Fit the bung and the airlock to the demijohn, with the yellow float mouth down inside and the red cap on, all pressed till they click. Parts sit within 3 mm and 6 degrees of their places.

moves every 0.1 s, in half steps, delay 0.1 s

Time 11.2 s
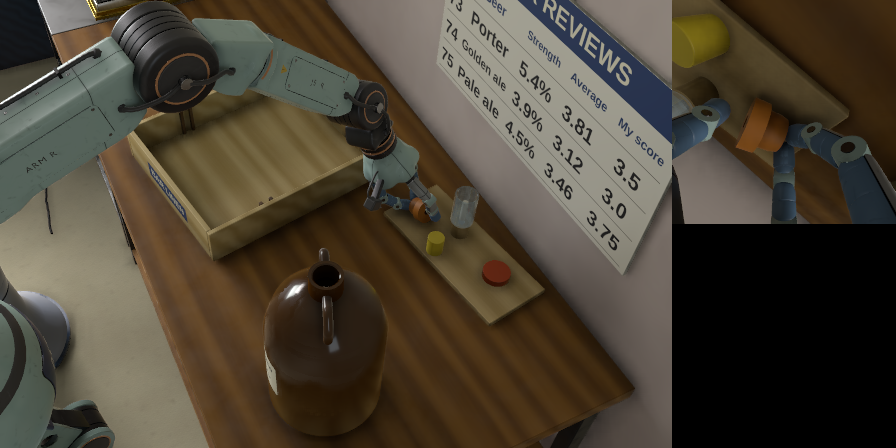C549 R538753481543590504440525576035t500444647i509505647m491505647e452646439

Rt500509500i498499500m502499500
hold
Rt500508500
Rt500507500
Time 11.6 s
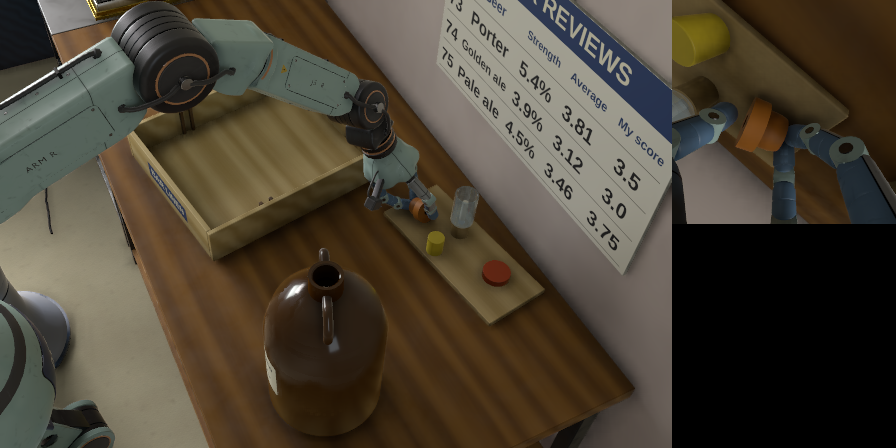C549 R538753481543590504440525576027t500452647i507504647m493504647e452646439

Rt500506500
Rt500506500
Rt500506500
Rt500506500
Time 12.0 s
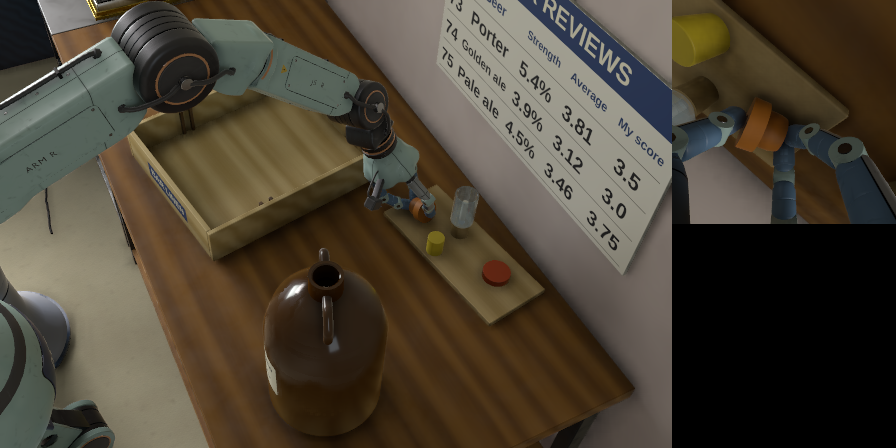C549 R538753481543590504440525576023t500458647i507504647m493504647e452646439

Rt500506500
Rt500506499
Rt500507499m501499499
Rt500508499i499499499
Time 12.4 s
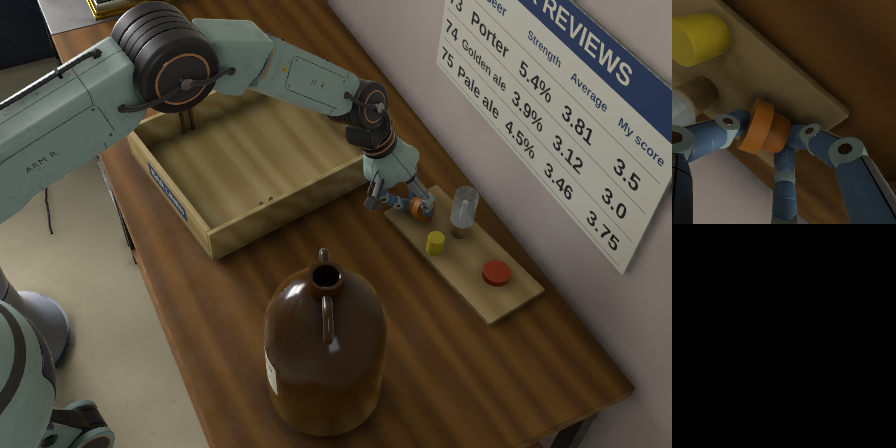C549 R538753481543590504440525576021t500462647i507505647m493505647e452646439

R498498498t500507499m500498499
R486488493498500502500t500508499i500497499m500496499
R473476485496502506500i500495498m501495498
R451478474494504510500
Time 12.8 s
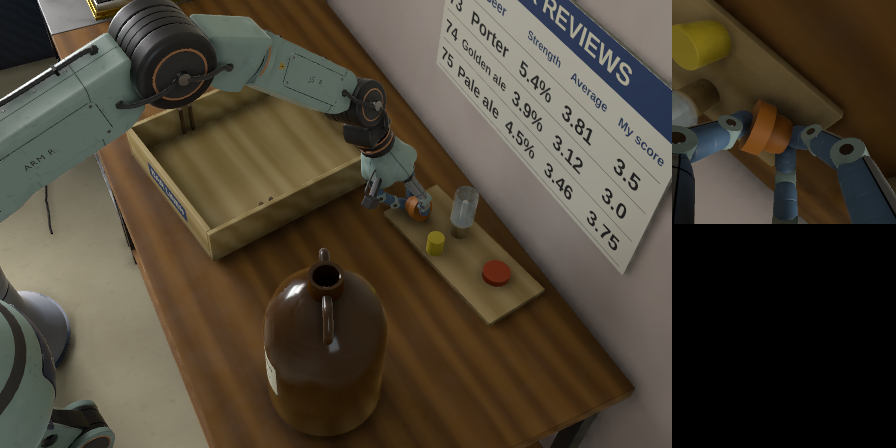C549 R536751480542591503440525576020t500465647i507506647m492506647e452644438

R431490465492506512500
R423502463490506514500
R423510463490506514500
R433516466492506512500
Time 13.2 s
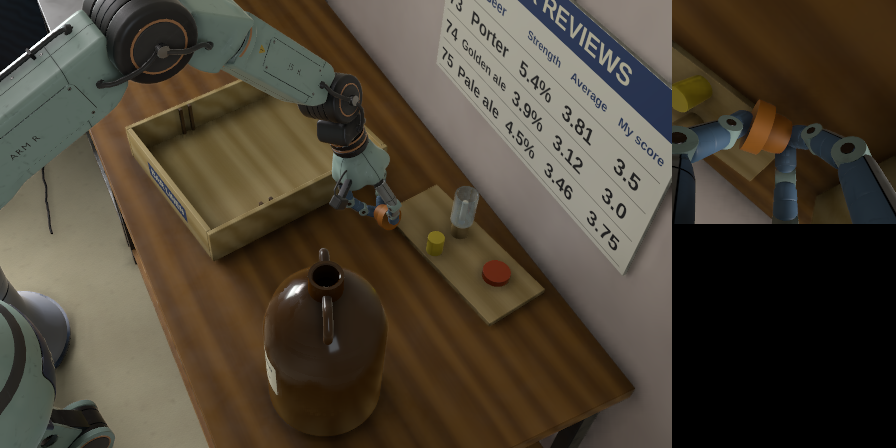C549 R519750471533594495441525577020t500465647i508505647m493506647e446632437

R447520472492504510500
R469522483
R486522493498502504500
R496514498
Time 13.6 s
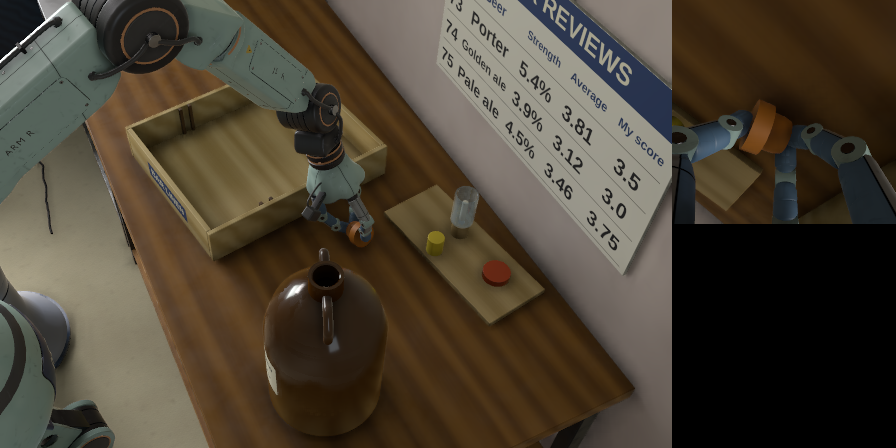C549 R511755467528595491442525577020t500465647i508505647m493506647e446631438

R498506500
hold
R500500500
Rt500494500i502501500m498501500
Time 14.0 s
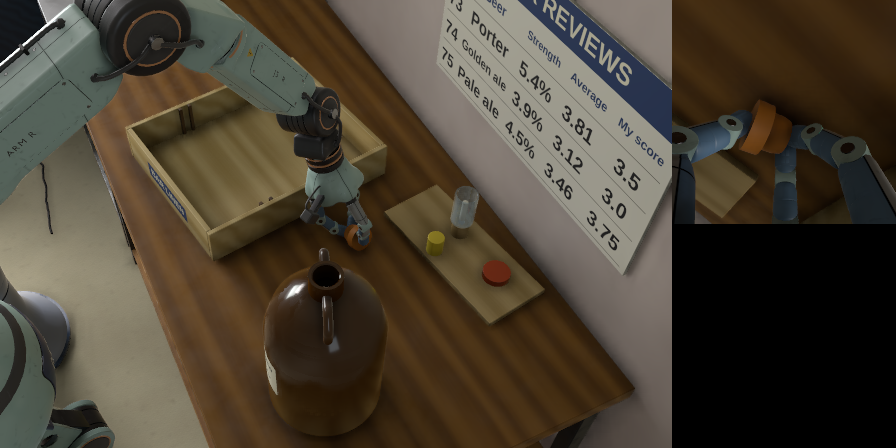C549 R511755467528595490442525578020t500465647i508505647m493506647e446632438

Rt500492501
hold
Rt500493500i502501500m498501500
Rt500493500i501500500m499500500
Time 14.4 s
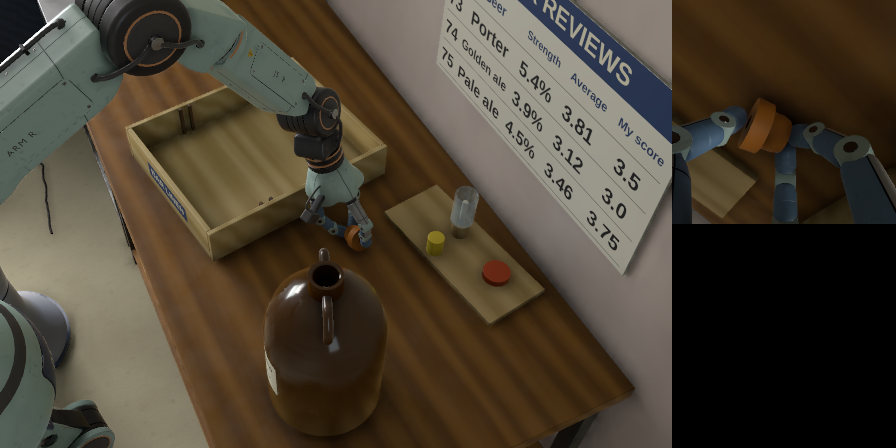C549 R511755467528596490442525578027t500457648i509506647m491507647e446632438

hold
Rt500494499
Rt500495499
Rt500495499
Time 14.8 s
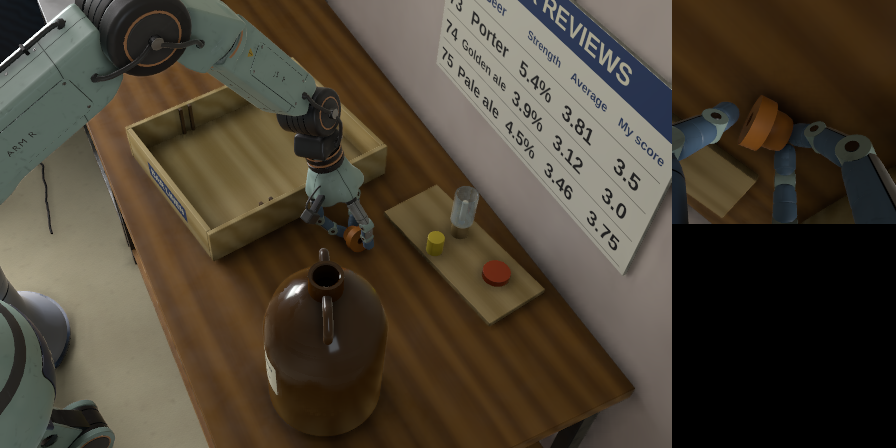C549 R511755467528596490442525578034t500449647i510506646m490507647e446632438

Rt500495499
hold
Rm499499500
Rt500499500
R500498502500502500500
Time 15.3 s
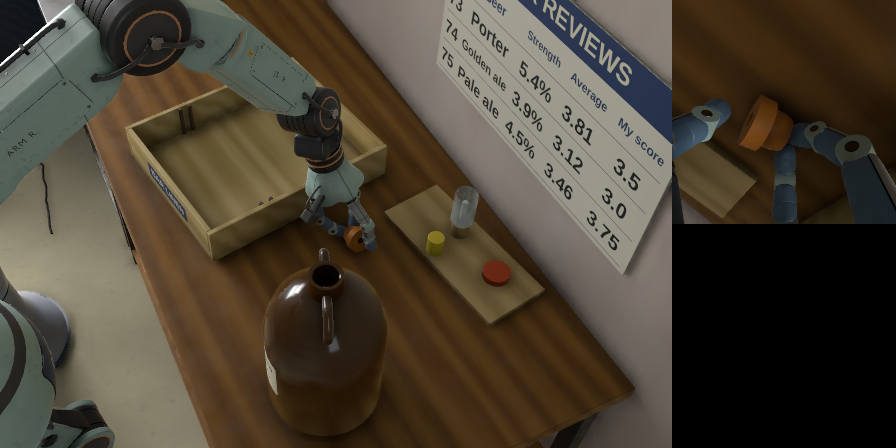C549 R511755467528596490442525578037t500444646i510506646m490506647e446632438

R498488506502516504500
R498476510504532508500
R502470510506544510500
R504472506508550512500
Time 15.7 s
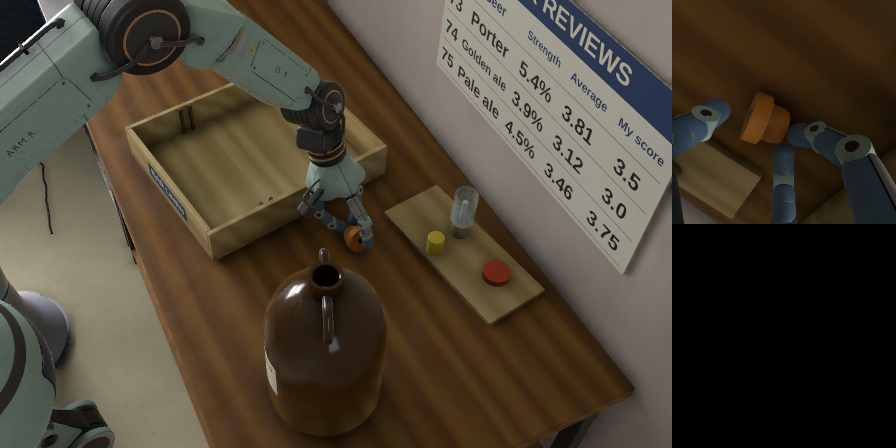C549 R511752468524596489451522584037t500444646i510506646m490506647e446631438

R510474502509556514500
R514476499511560518500
R516480497513562520500
R516484495515562523500
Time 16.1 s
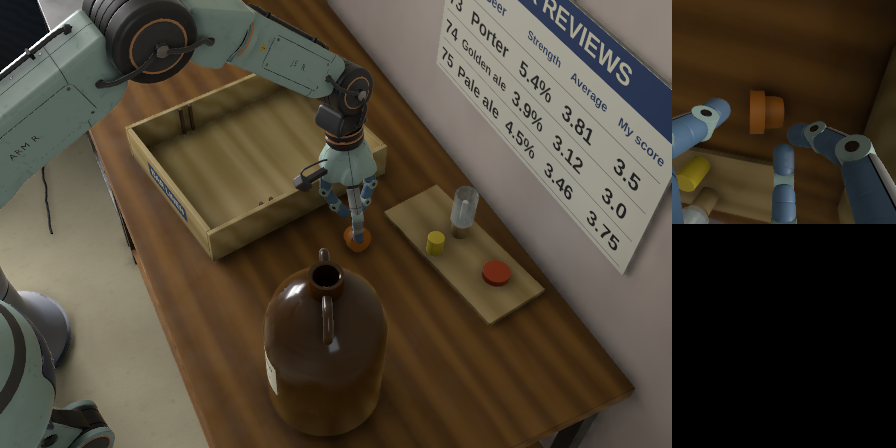C549 R512747468508599489488512599037t500444646i510506646m490506647e448634436

R518486493517562525500
R518488491519562525500
R518490489521558527500
R518492489523554527500
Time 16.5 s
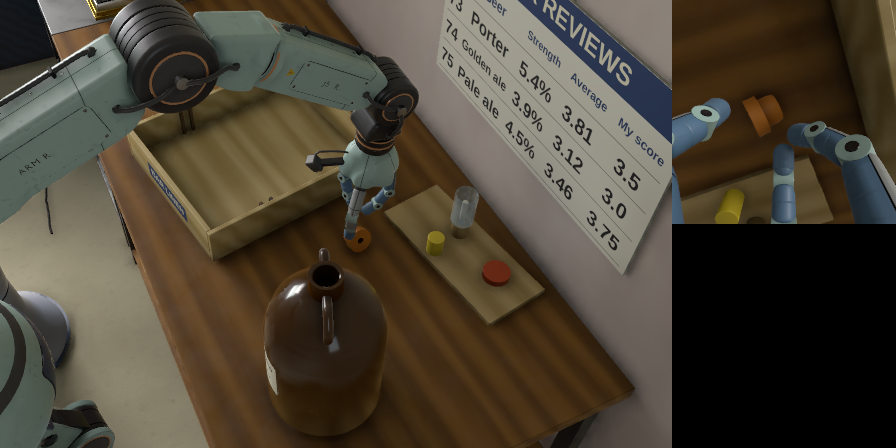C549 R515743467486599505539501592037t500444646i510506646m490506647e457642428

R518496487523548527500
R516498487523546527500
R514500489523540525500
R512500490521532523500
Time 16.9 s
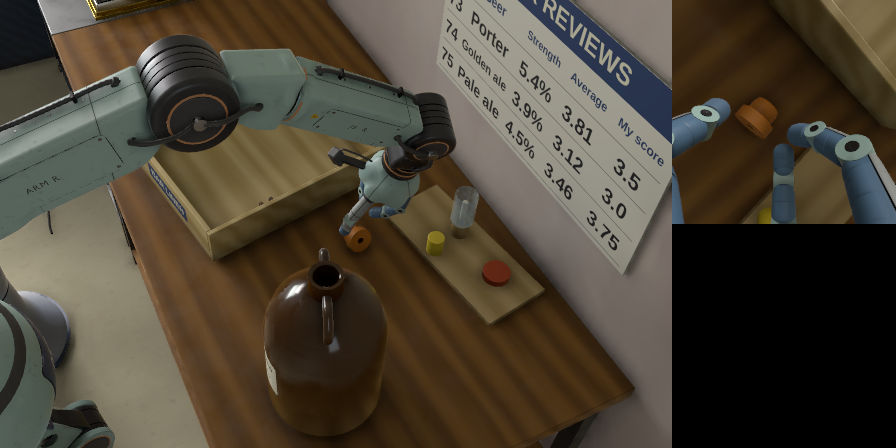C549 R519742465472592529570498572037t500444646i510506646m490506647e463648420

R510502490519528519500
R506504492517522515500
R504502496512512508500
hold
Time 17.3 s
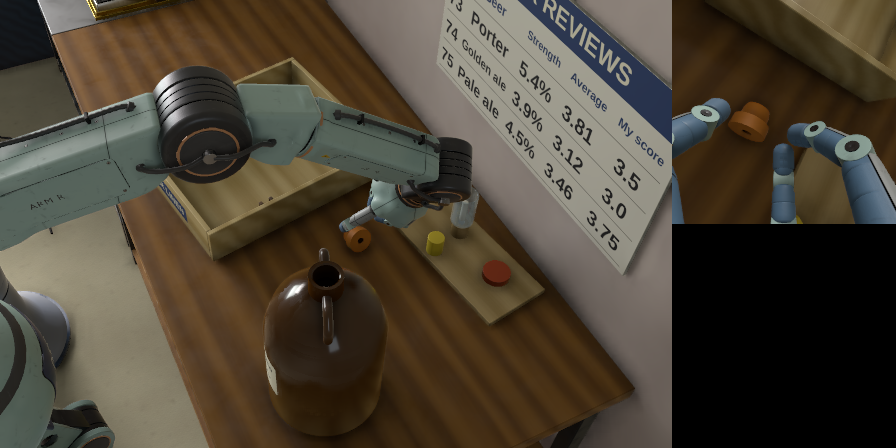C549 R520742464468583545582500558037t500444646i510506646m490506647e465652415

hold
hold
R498518494
R496534490
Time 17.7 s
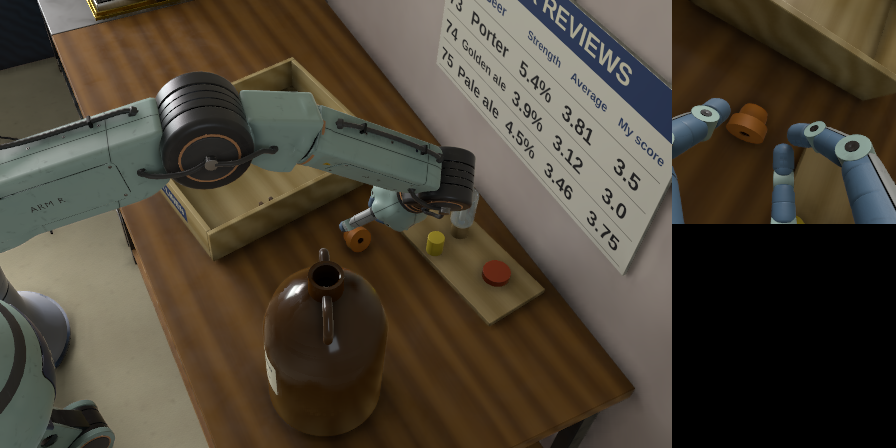C549 R521742464468582548582499557037t500444646i510506646m490506647e466653414

R498546492
R498546496
R498538498
R498524498
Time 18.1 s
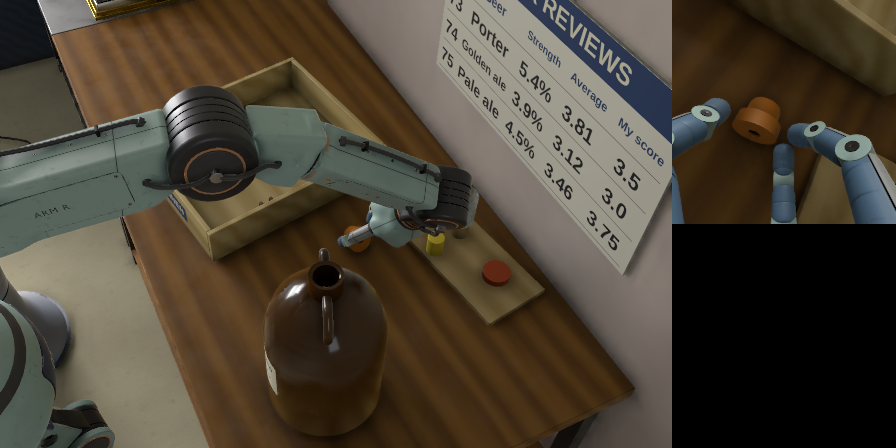C549 R520752462468582547582500557037t500444646i510506646m490506647e467659414

R496512498
hold
hold
hold
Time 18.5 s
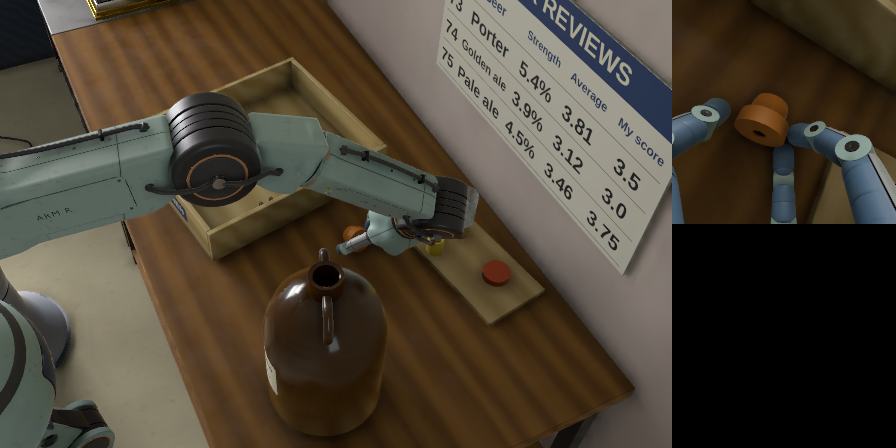C549 R519754462468582547582500557037t500444646i510506646m490506647e467659414

Rt500509500i498498500m503499500
hold
Rt500509500
Rt500508500i497499500m502499500
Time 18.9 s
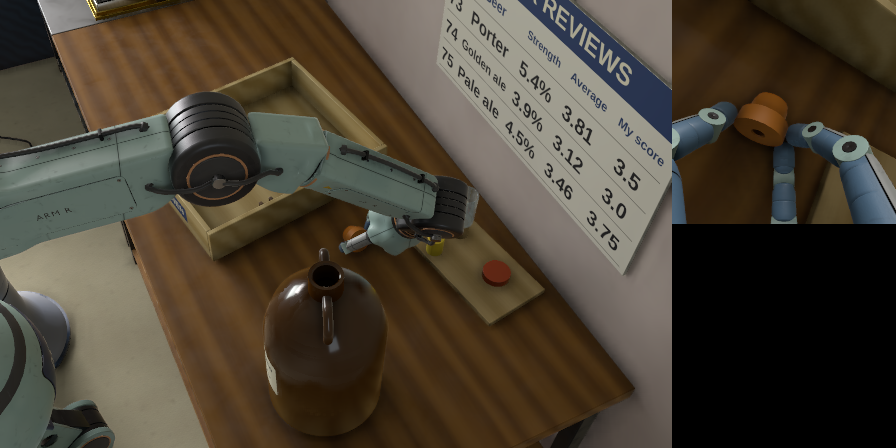C549 R519754462468582547582500557031t500451647i509505647m492505647e467659414

Rt500509500m503498500
Rt500508499m502497500
Ri498497499m502496499
Ri498495498m503494497
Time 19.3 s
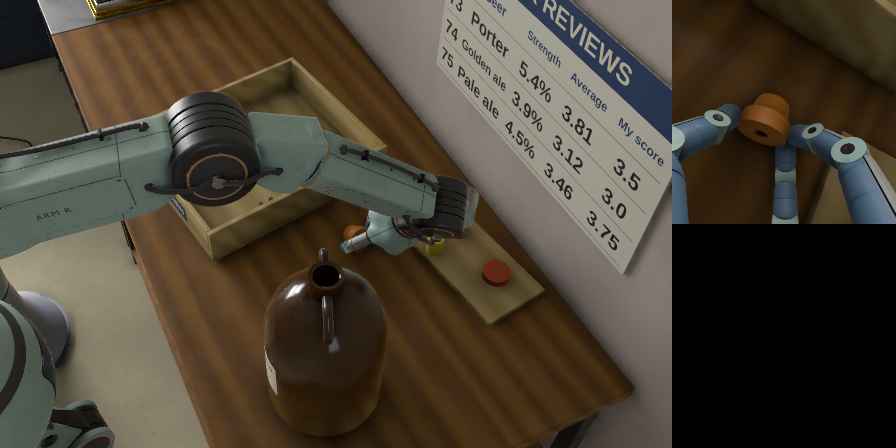C549 R519754462468582547582500557029t500454647i509507648m492506648e467659414

Ri497493497m503493497
hold
hold
R500480500
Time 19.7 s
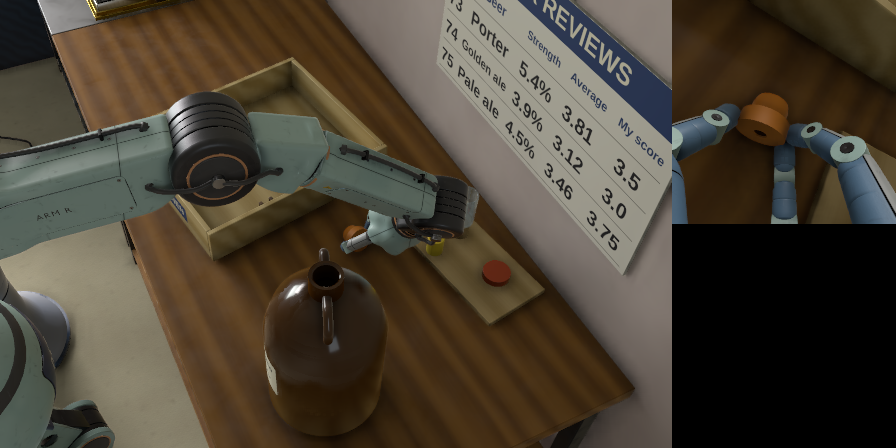C549 R519754462468582547582500557029t500453647i509505647m492505648e467659414

R500456500500500498500
R500430500500500496500
R500412500498498492500
R498404498491490484500
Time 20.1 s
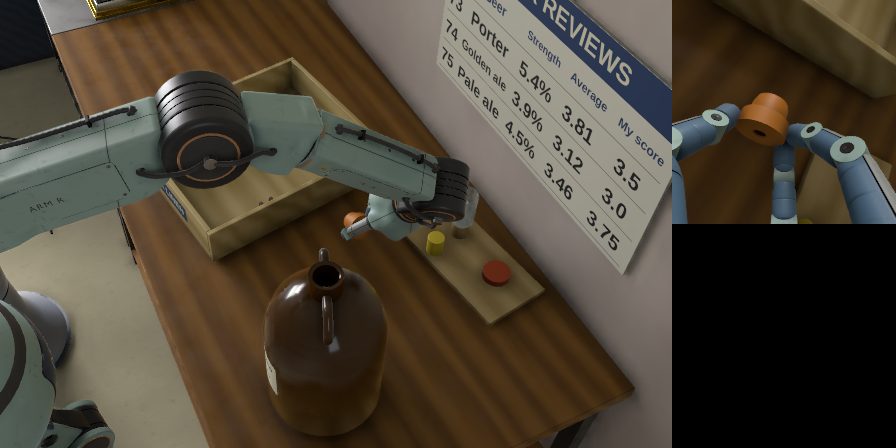C549 R520740462471583547582497557029t500453647i509505647m492505648e464647414

R494404496481482475500
R490404490473478469500
R489406480471476465500
R487406470471474465500
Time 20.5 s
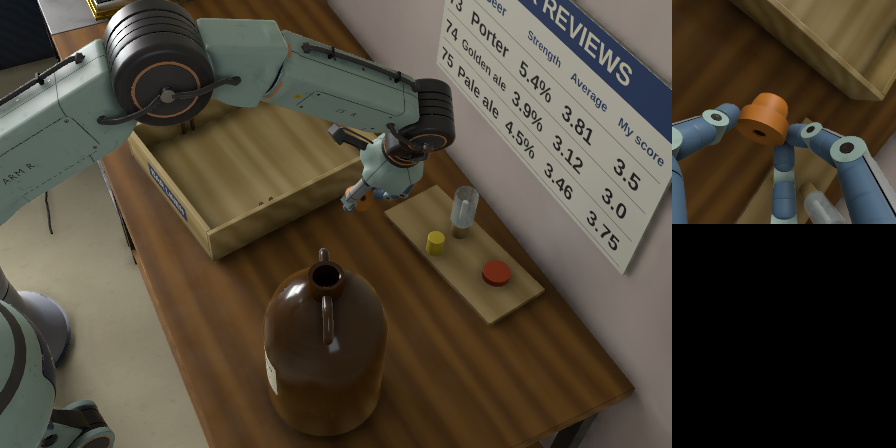C549 R519720459485595528571490570029t500453647i509505647m492505648e452624416

R483410461471476465500
R482412451471478465500
R478416445473478465500
R476422439475480467500
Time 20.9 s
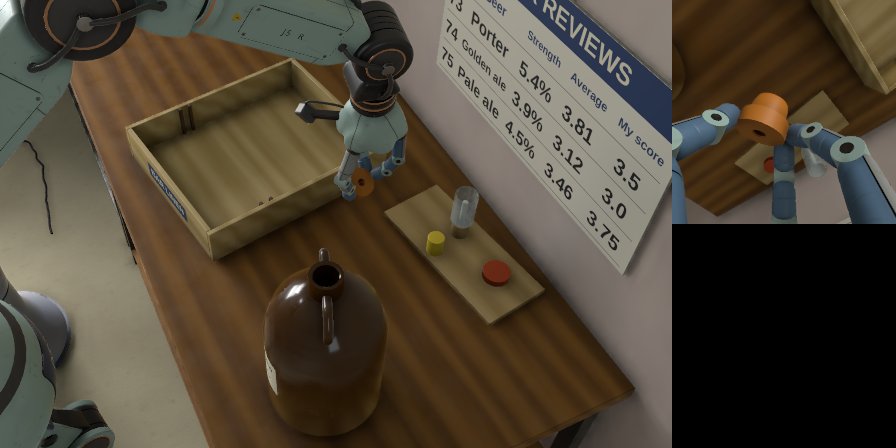C549 R516703450506599510557488582029t500453647i509505647m492505648e440608415

R476426433477480469500
R475430429479482469500
R473436425479482469500
R471442419481484471500
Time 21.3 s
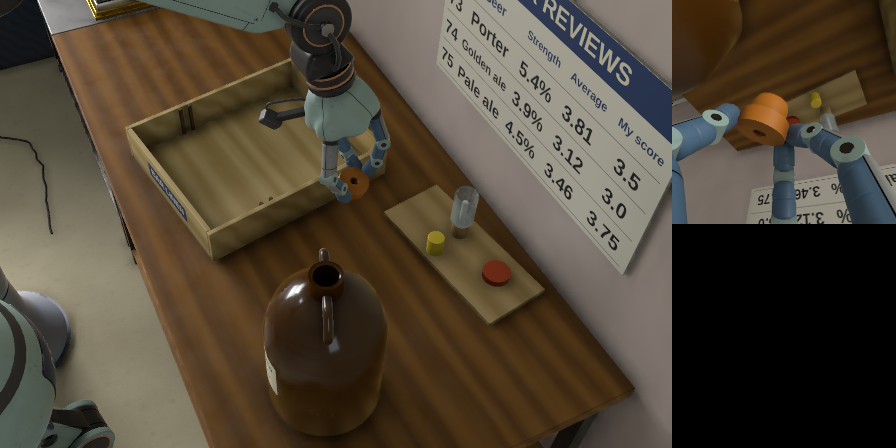C549 R511687435529596497541490591029t500453647i509505647m492505648e421593409

R471448415483486473500
R471456411483488475500
R471466411485490477500
R471482415487494482500
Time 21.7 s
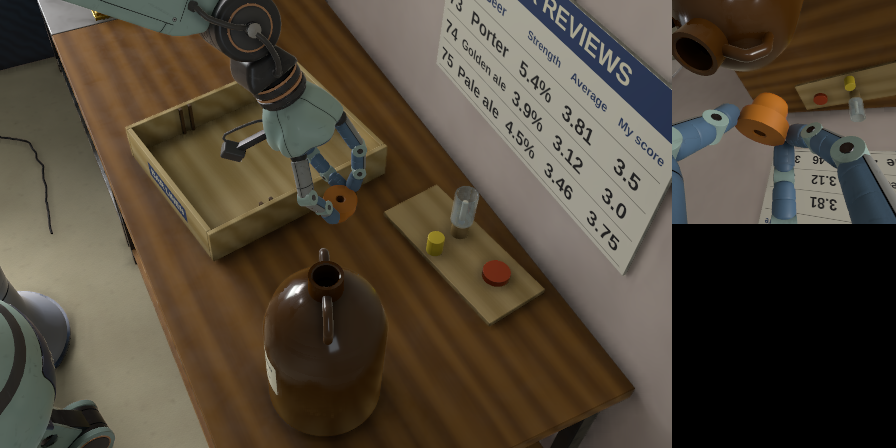C549 R505676416549587490529494595029t500453647i509505647m492505648e402584400

R473496419487496486500
R482510439490498494500
R489516462494502500500
R497510482
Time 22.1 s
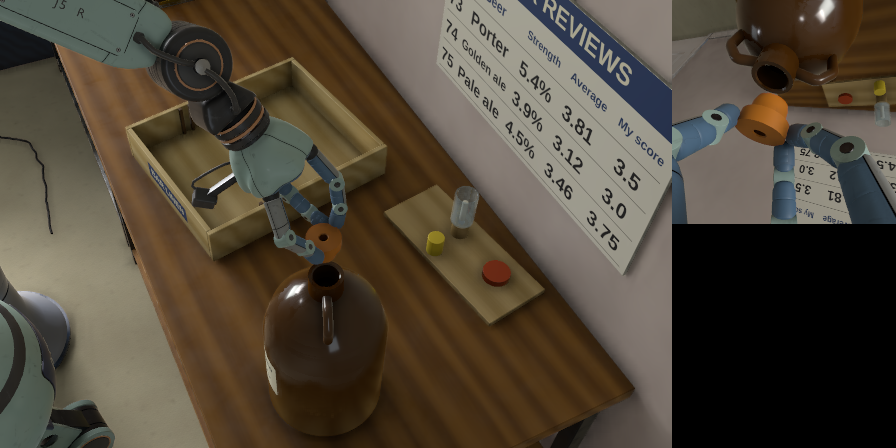C549 R501675400556581486526499597029t500453647i509505647m492505648e391581396

hold
hold
hold
R504516500498500500500
R508532500
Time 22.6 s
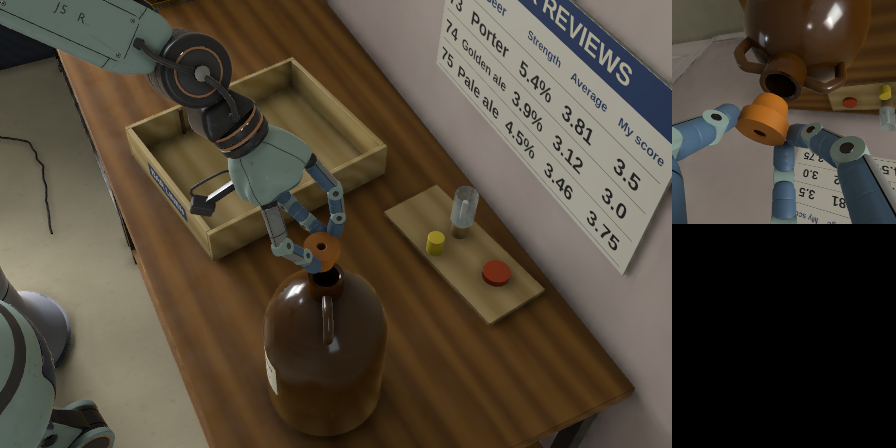C549 R501676399556581484527500596029t500453647i509505647m492505648e392581397

R508534502
R504528500
R500526500
R498524500
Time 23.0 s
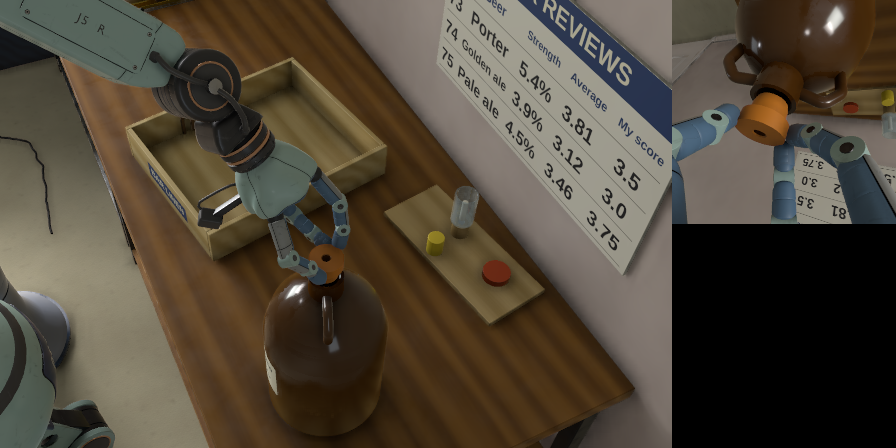C549 R502683399556581484527501596029t500453647i509505647m492505648e397582397

R500514500
hold
hold
hold
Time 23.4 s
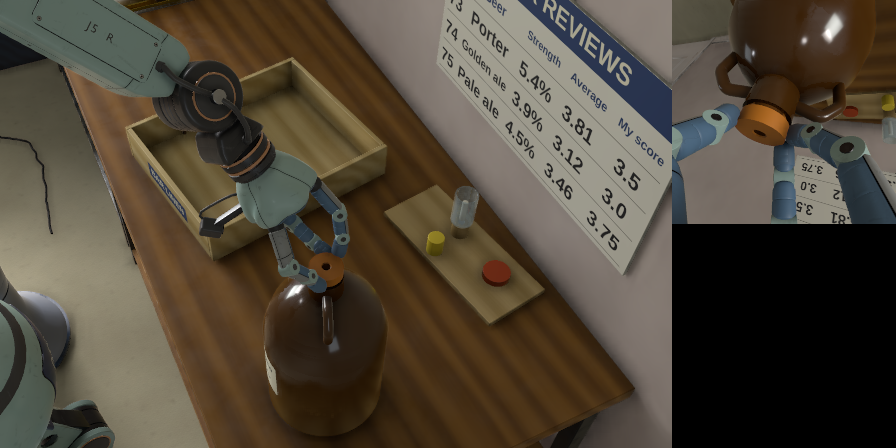C549 R502686399556581484527501596029t500453647i509505647m492505648e398582398

Rt500492500i502501500m498501500
hold
Rt500492500
Rt500492499i503501500m498501500
R500502500t500494500i501501500m499501500
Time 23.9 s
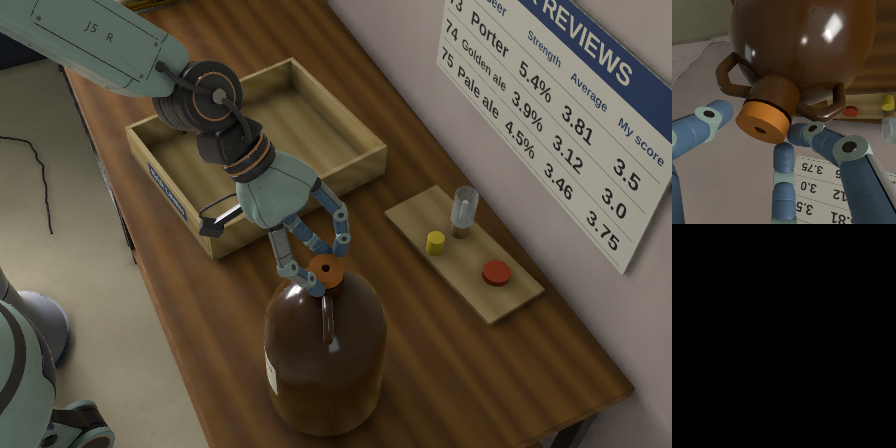C549 R502686399556581484527501596036t500445647i510506647m490505647e398582398

hold
Rm499501500
hold
hold
R502486506m499500499
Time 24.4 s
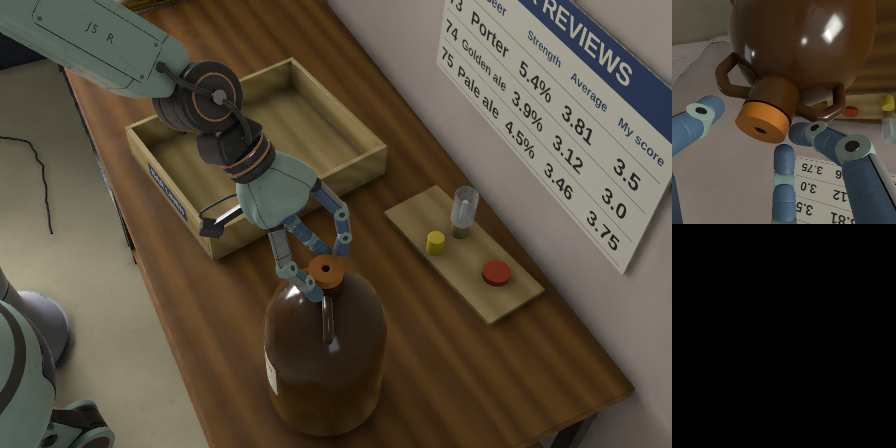C549 R502686399556581484527501596042t500439647i511507647m489507647e398582398

R503476514
R507478530
R511490540i501500499
R511502536502500500500
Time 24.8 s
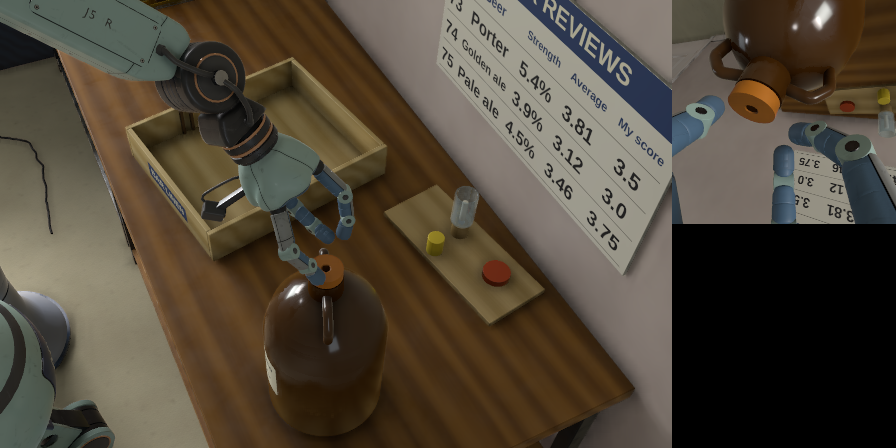C549 R503682405556581484527501596042t500439647i511507647m488506646e398582398

R507510522
R504514508
R504518502
R504522498
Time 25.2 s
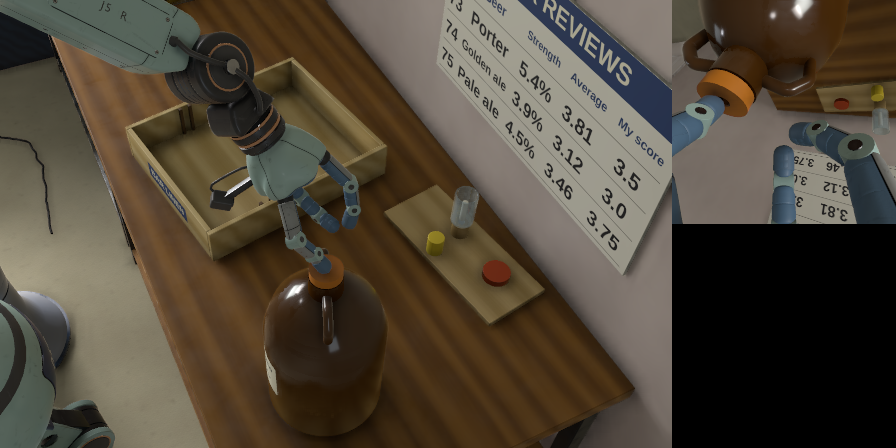C549 R504684408556581484527501596043t500438646i512507646m488507646e401583399

R504528498t500501501
R506532496t500503501
R506534494t500504502
hold
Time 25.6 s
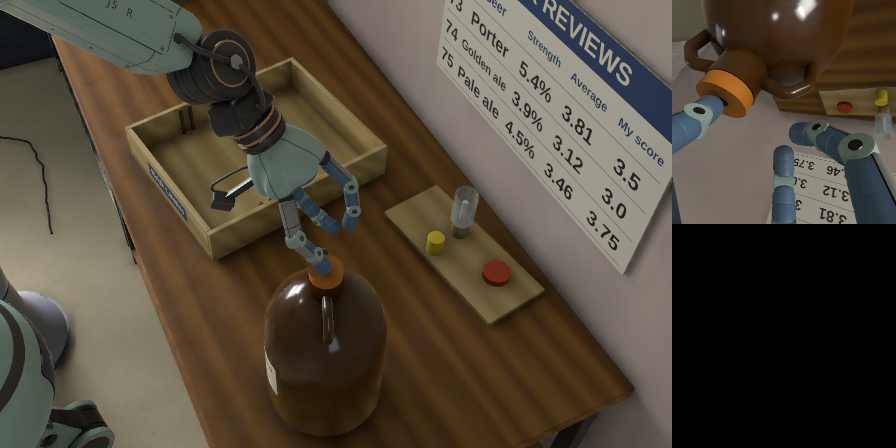C549 R504685408556581481527504596043t500439646i512507646m488507646e402584400

hold
R504518496t500504502
R502504496
R500488496
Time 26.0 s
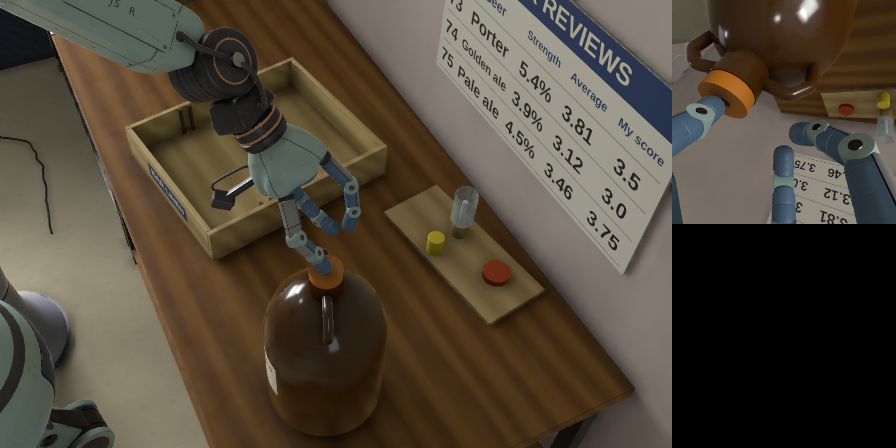C549 R504685408555581480528505596042t500440647i512507646m488507646e402584400

R498474498t500501501
R498476500t500498499
hold
hold
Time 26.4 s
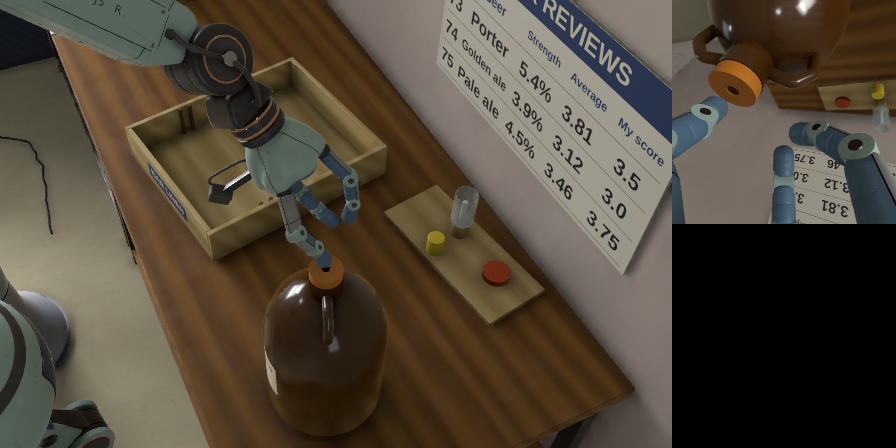C549 R504681407556581484527500596042t500441647i512507646m488507646e398583399

hold
R508488510500498500500
R517476525500494500500
R534480545500490500500
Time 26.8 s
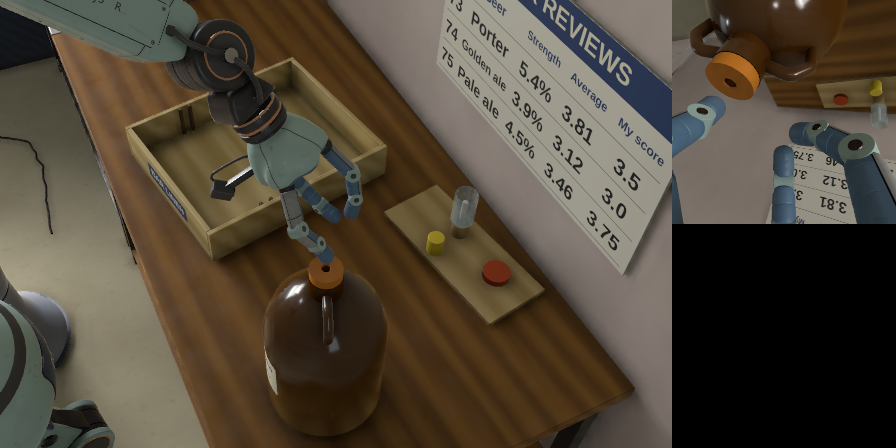C549 R505679409556581485526500597042t500440647i512507646m488507646e398583399

R550492562500488500500
R561506574500486500500
R563516578500484500500
R561524578500486500500
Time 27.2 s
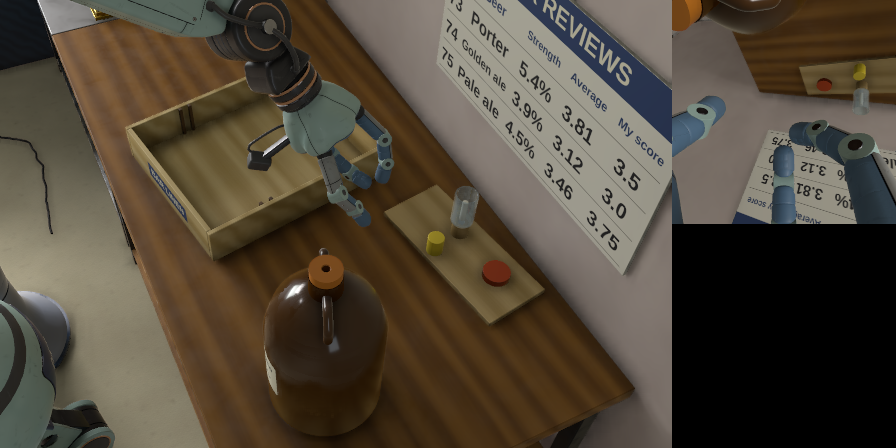C549 R516678423557582490517500599042t500440647i512507646m488507646e406585402

R559530578502488498500
R557538576502488498500
R557542574500488500500
R558546570500488500500
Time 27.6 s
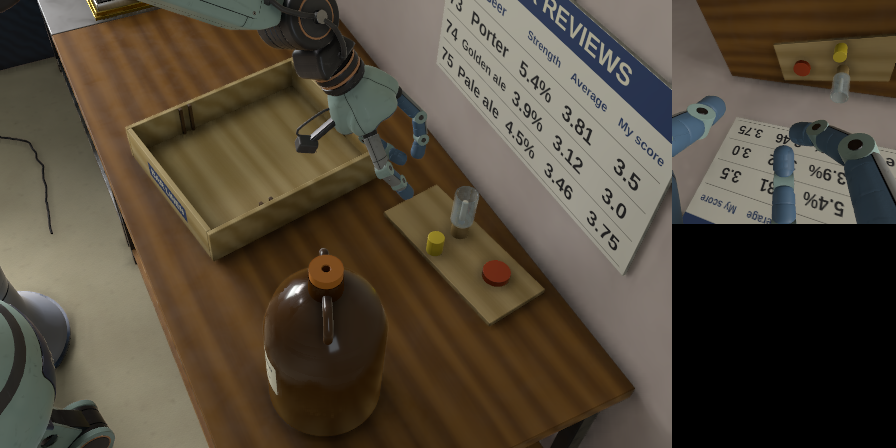C549 R531686442557582496507501600042t500440647i512507646m488507646e424596413

R556550568502488498500
R554554568502490498500
R552558566500492498500
R550562564500492500500
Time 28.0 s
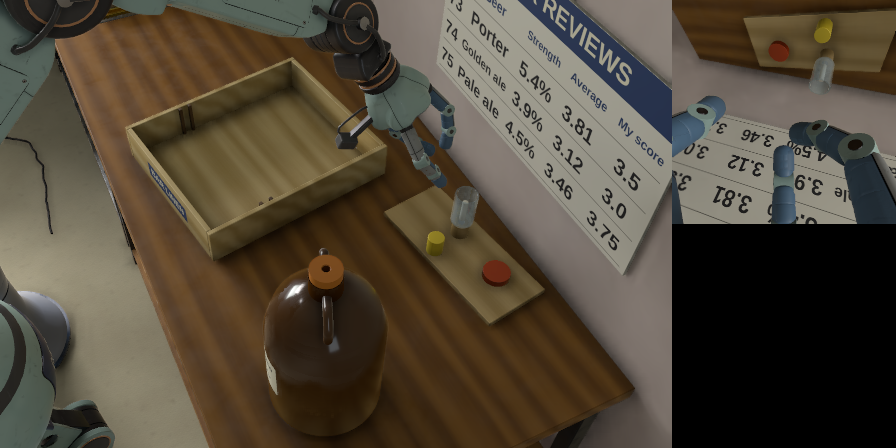C549 R542698457557582500500501600042t500440647i512507646m488507646e437608421

R548568560502492500500
R544572556502492498500
R538576549500494498500
R531578539500494498500
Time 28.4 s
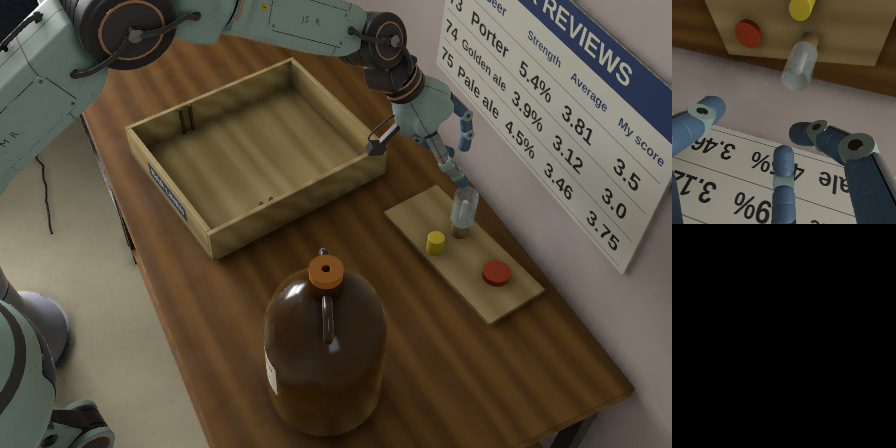C549 R551711468557582503495500600042t500440647i512507646m488507646e445621427

R523578527
R514560512502498500500
R504540504
R500520500
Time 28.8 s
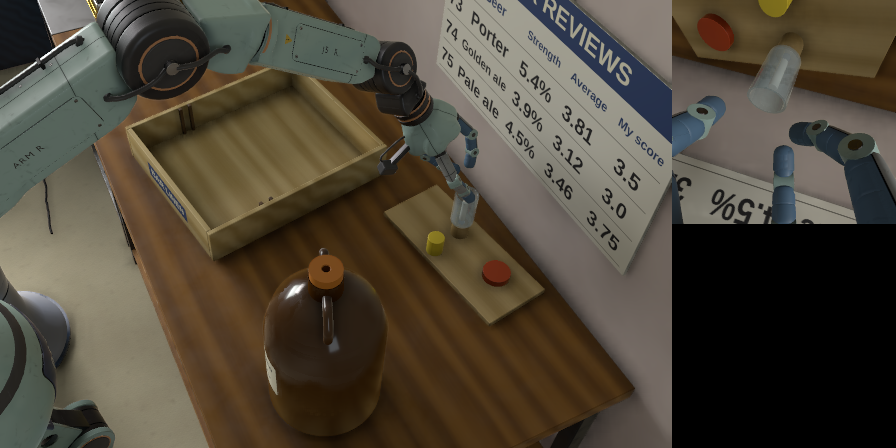C549 R555726474557582505492500600042t500440647i512507646m488507646e452636432

R500508500
hold
hold
R502518496
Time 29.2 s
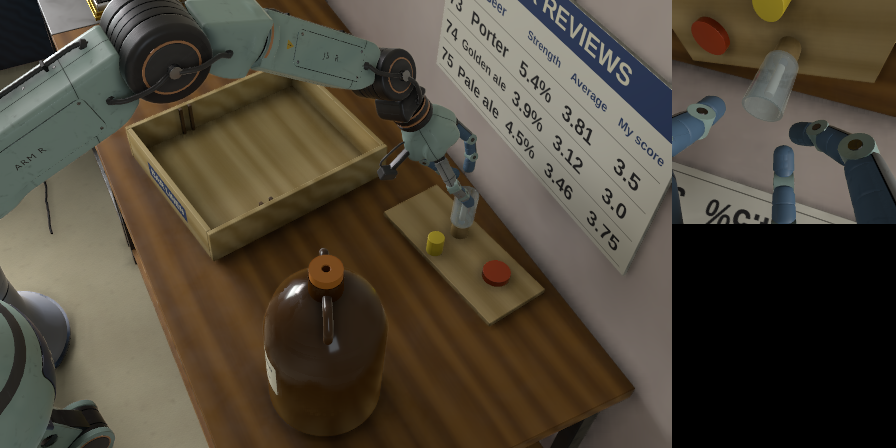C549 R555728474557582505492500600042t500440647i512507646m488507646e452636432

R506536494
R508546496
R506548498
R504538494
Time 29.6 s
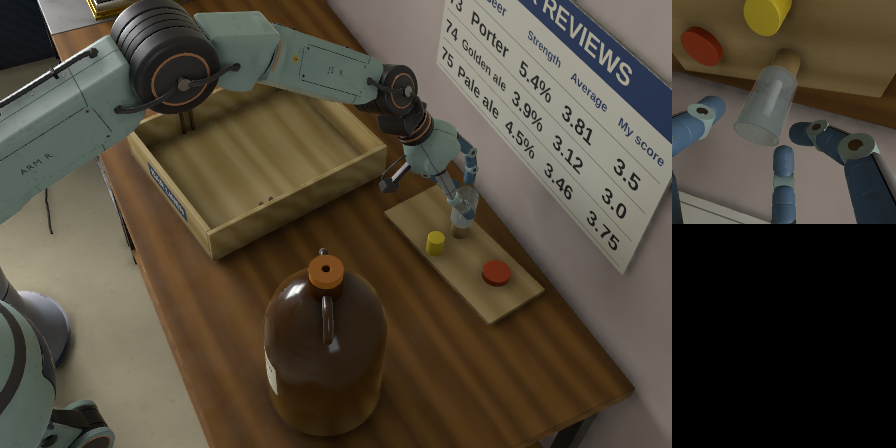C549 R556735473557582505492500600042t500440647i512507646m488507646e454641433

R502526492
hold
R500504498
hold
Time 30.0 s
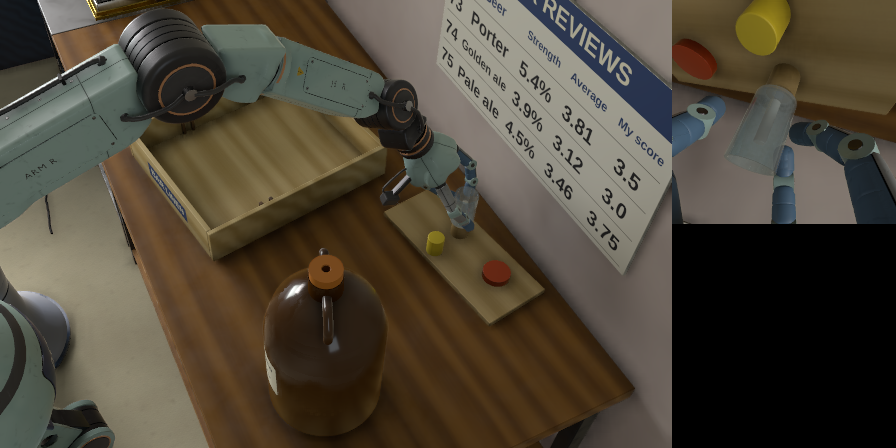C549 R557740472557582505492500600042t500440647i512507646m488507646e455644433

hold
Rt500509500i498499500m502499500
hold
Rt500509500
Rt500508500i498499500m502499500
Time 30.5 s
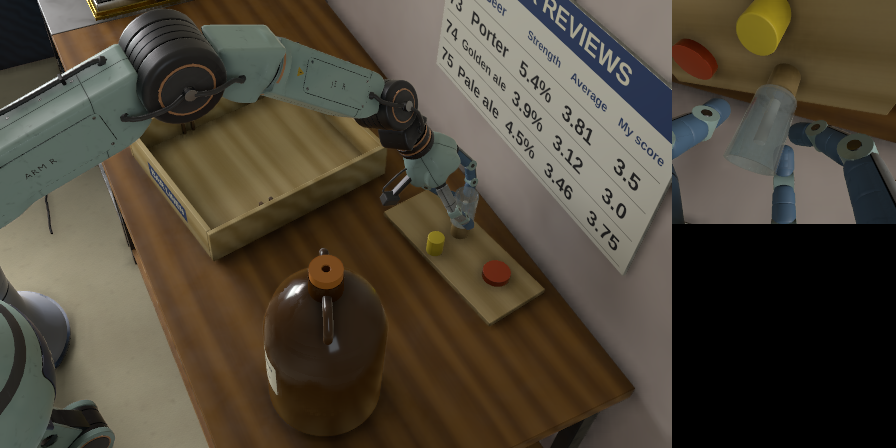C549 R557740472557582505492500600035t500448647i511506646m489506647e455644433

Rt500508500i498499500m502499500
Rt500507500i498499500m502499500
Rt500507500i498499500m502499500
Rt500508499
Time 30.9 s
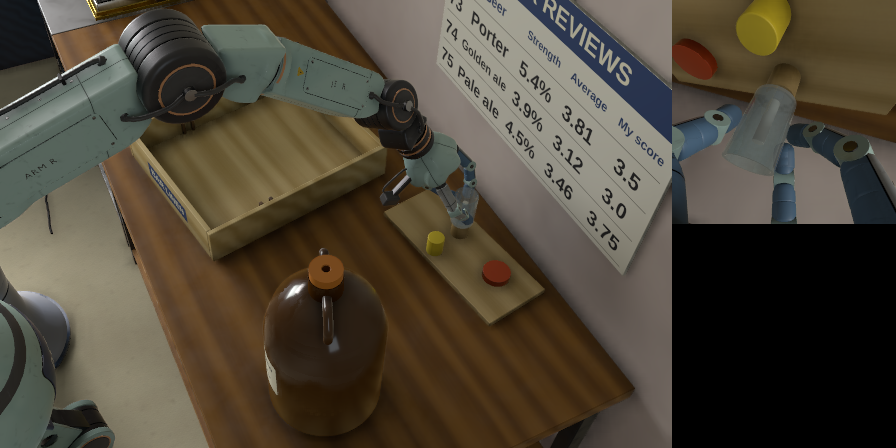C549 R557740472557582505492500600029t500454647i510506647m491506647e455644433

Rm502498500
Ri498498500
Rt500506499i499497500m501496499
Ri500496500m502494498
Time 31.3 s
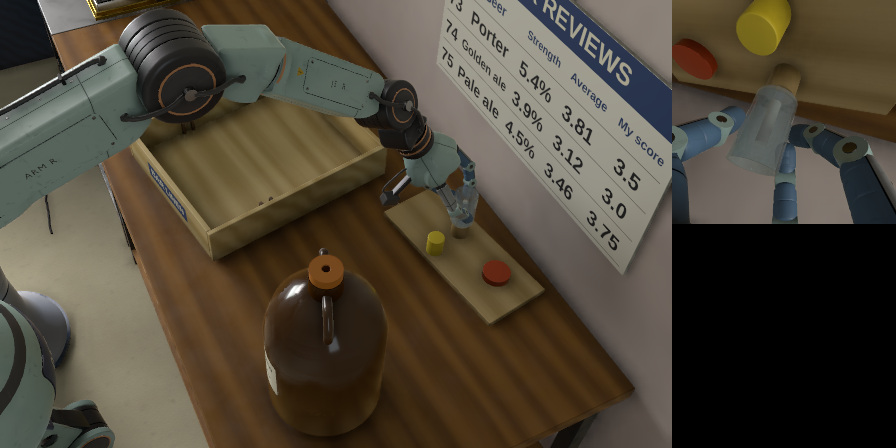C549 R557740472557582505492500600028t500457647i509507648m491507648e455644433

R500498500i499495499m503494497
R500482500
R500464500
R498454500
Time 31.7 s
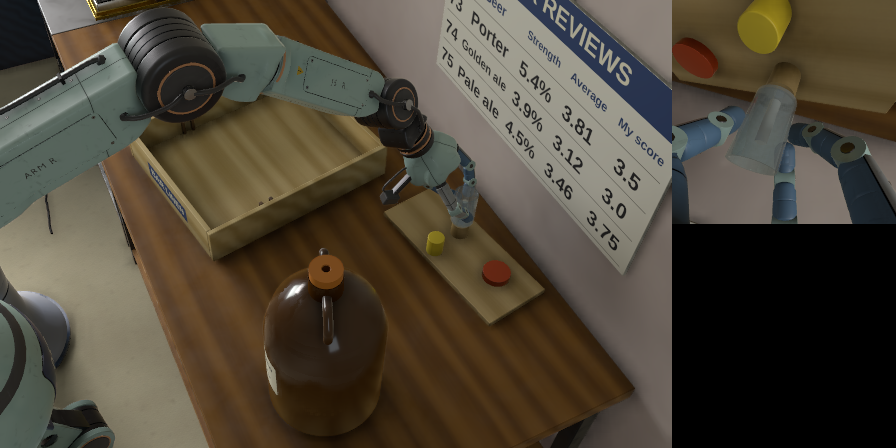C549 R557737472557582505492500600028t500457647i510506648m491506648e455642432

R498448498500498500500
R492436492500496500500
R485420481500496500500
R473412467500496500500
